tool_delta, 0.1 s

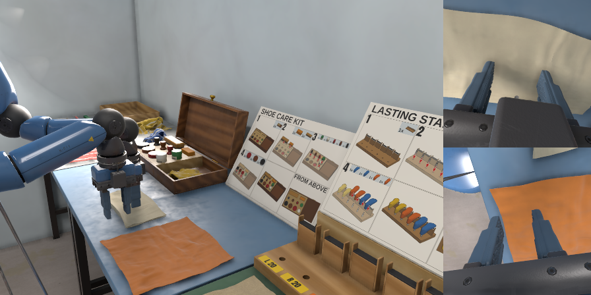R -265 451 870, 0 100 0, 84 0 54, 39. L -282 524 1087, 0 100 1, 54 0 -84, 59. Base. Camera 548, 0 31 95, 100 0 0

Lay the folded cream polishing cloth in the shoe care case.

L501500505500500500500 B500500500
